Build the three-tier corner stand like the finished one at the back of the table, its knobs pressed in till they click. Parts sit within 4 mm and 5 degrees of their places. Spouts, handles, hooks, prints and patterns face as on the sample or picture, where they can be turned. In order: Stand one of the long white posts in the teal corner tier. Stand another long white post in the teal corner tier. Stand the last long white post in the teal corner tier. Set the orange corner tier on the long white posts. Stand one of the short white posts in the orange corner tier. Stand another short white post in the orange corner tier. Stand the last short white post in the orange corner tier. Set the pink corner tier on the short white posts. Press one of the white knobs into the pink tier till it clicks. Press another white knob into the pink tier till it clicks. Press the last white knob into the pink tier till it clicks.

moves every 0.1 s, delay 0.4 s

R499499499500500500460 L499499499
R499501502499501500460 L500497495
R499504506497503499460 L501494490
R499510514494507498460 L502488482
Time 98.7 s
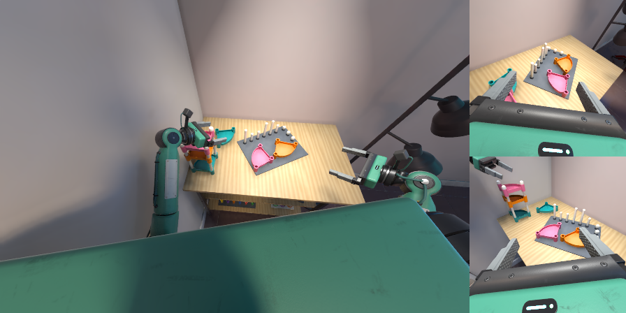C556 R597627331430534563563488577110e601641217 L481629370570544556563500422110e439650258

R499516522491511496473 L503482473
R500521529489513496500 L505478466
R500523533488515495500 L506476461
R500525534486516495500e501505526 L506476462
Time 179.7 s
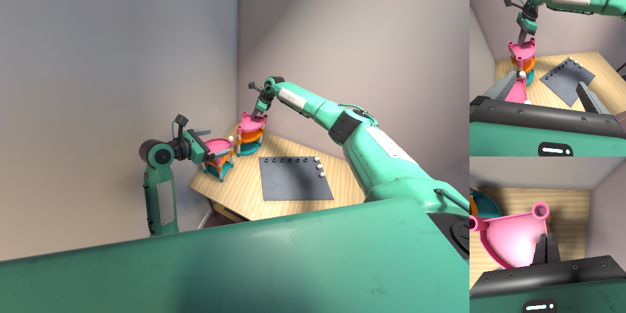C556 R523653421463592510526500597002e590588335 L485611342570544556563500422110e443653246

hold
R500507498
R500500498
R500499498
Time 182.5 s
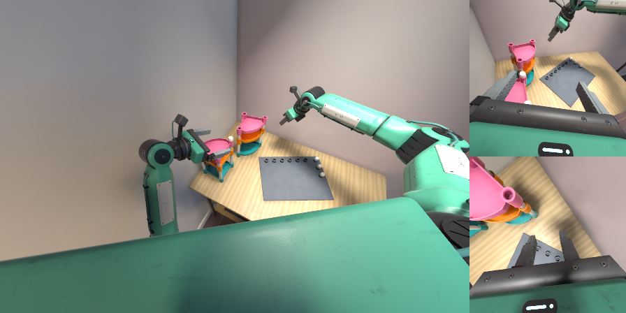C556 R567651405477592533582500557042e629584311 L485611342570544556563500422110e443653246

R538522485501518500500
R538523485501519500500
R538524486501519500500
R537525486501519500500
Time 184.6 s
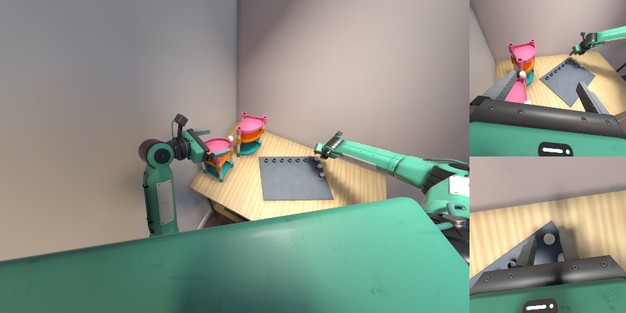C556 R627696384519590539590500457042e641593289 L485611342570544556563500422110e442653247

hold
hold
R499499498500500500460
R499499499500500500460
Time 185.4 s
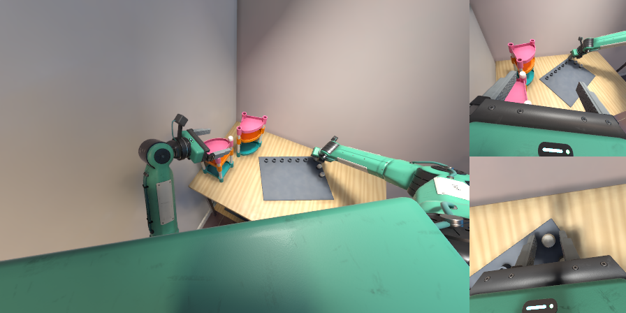C556 R627705384519590539590500457042e637599291 L485611342570544556563500422110e442653247

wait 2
R500490499
R499481499
R496470498500499500500
R490463498500498500500e512479497
R481459499500496500500
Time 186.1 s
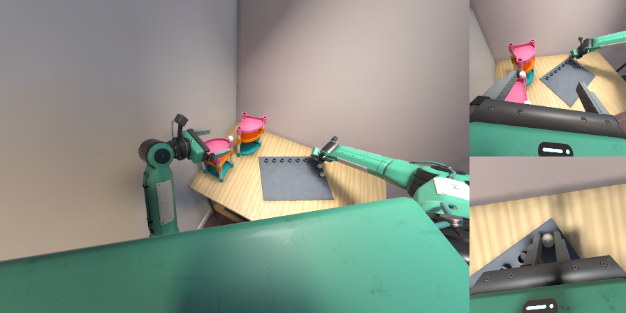C556 R626705384519590539590500457023e637599291 L485611342570544556563500422110e442653247

R472459500500495500500
R463462501500493500500
R457465503500492500500
R453467504500492500500
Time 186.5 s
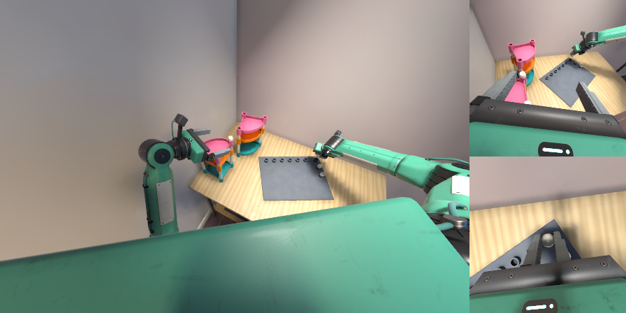C556 R625694384518590540591500458023e641592289 L485611342570544556563500422110e442653246

R452469505500492500500
R452470507500491500500e491499516
R451471508500491500500
R451472510500491500500
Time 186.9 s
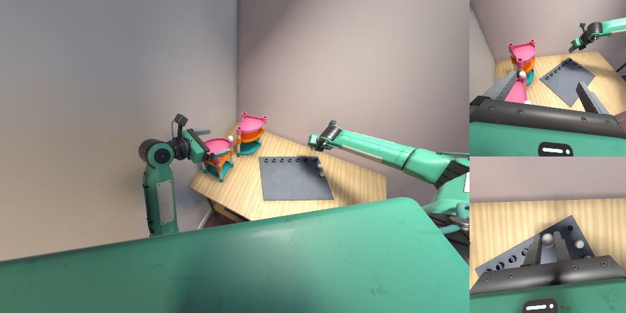C556 R608676385514590542595500469023e644587289 L485611342570544556563500422110e442653247

R450473511500491500500
R450473512500492500500
R450474513500492500500
R451475514500492500500e475502528
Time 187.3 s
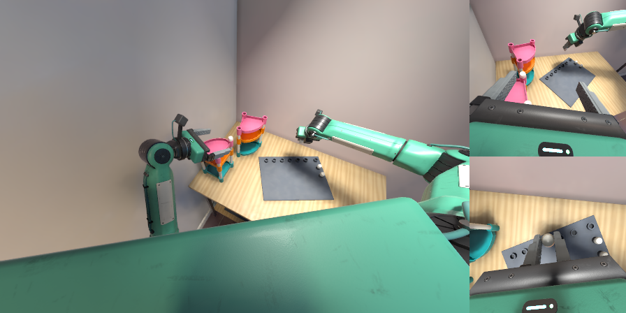C556 R587664389508590543598500481023e640587295 L485611342570544556563500422110e442653246

R451476516501491500500e473500529
R451477517501491500500
R450479517500492500500
R450480519500492500500
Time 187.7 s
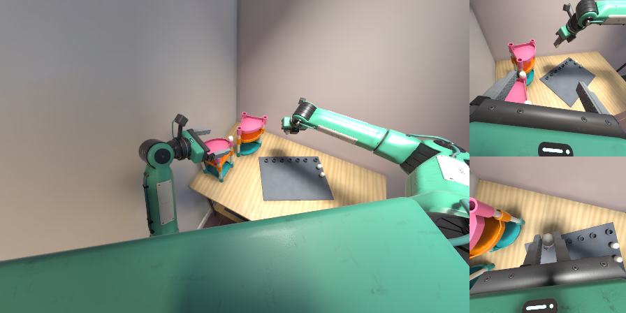C556 R566653395503590543600500494023e632589305 L485611342570544556563500422110e443653246

R450482521500491500500
R450485522500491500500
R451488522501492500500
R454494521501492500500
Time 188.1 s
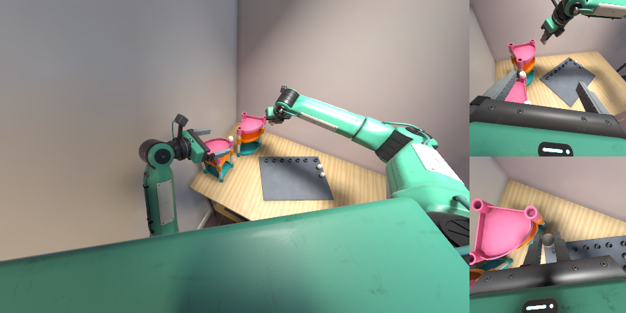C556 R548645402498590544600500506023e620589317 L485611342570544556563500422110e443653246

R459499518501493500500
R470503513500495500500
R481503507500497500500
R491501502
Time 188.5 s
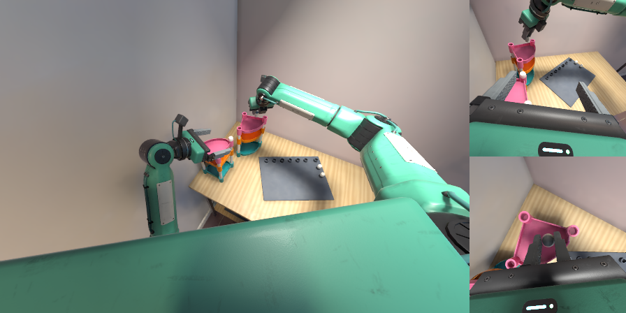C556 R524638413492590543598500520023e603589328 L485611342570544556563500422110e443653246

hold
R501499499
hold
hold
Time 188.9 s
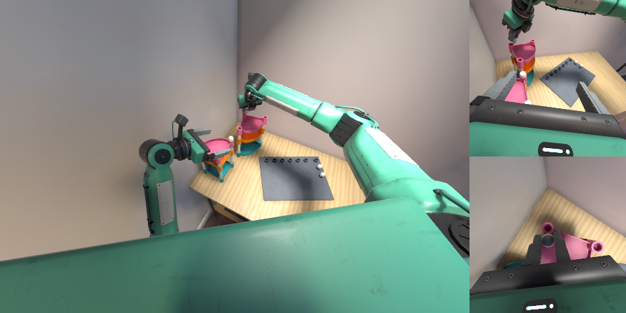C556 R514640418489590542596500526023e591589333 L486611342570544556563500422110e443653246

hold
R498500505
R497501510
R497501512
R497502510
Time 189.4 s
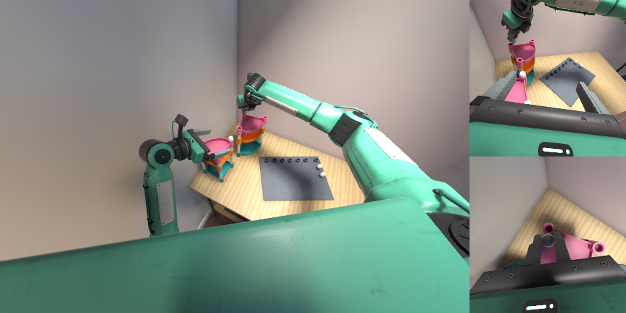C556 R513640418489590542596500527023e590589334 L485611342570544556563500422110e443653246

R498504506
R499506501
R500508498
R500509498
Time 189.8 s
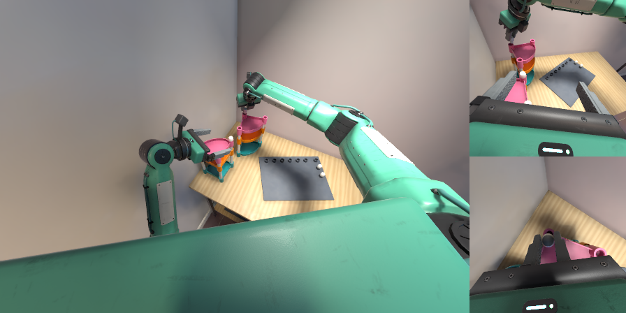C556 R512641422489590542596500527023e587589335 L485611342570544556563500422110e443653246

R500511498
R500512499
R500512499
R500515499
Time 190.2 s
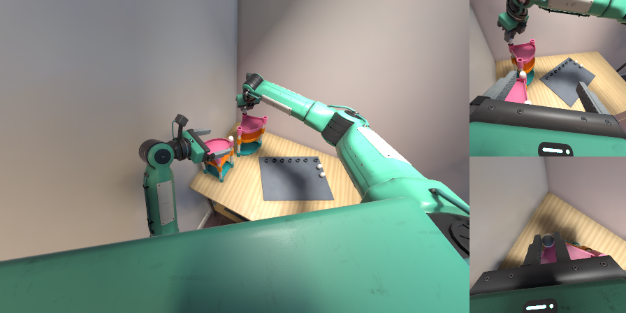C556 R512644424489590542596500526023e585590335 L485611342570544556563500422110e443653246

R501520499
R502525500
R502526500
hold
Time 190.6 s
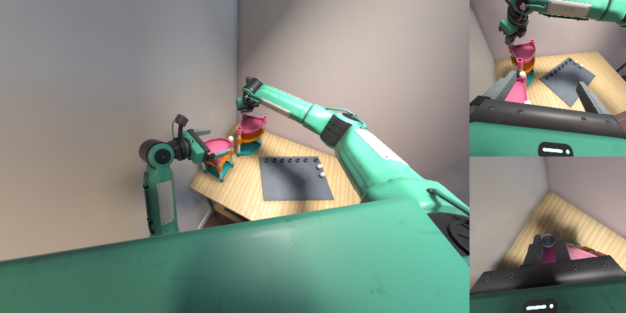C556 R512648424488590542596500526023e584592335 L485611342570544556563500422110e443653246

hold
hold
R502513498
R501502497
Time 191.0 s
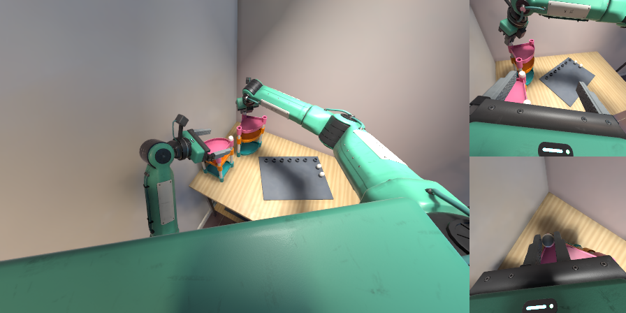C555 R511648426488589544596500527023e584593337 L485611343570544556563500422110e443653248

R501499497
R501499497499500499519
hold
hold
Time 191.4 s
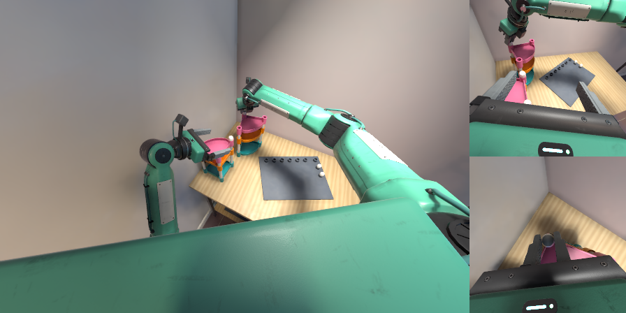C555 R511648426488589544596500527023e584592336 L485611343570544556563500422110e443653248

hold
hold
R499499499
hold
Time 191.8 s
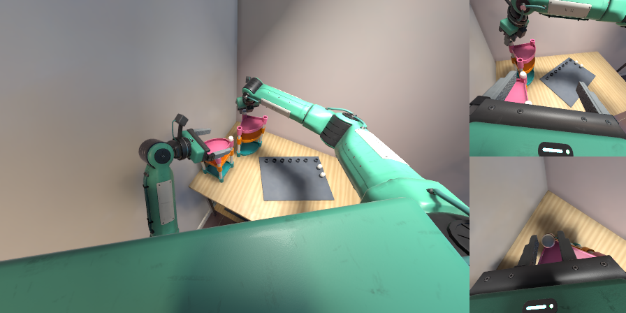C556 R512648424489590543596499527042e584592334 L485611342570544556563500422110e443653246

hold
hold
R500492499
R501486498
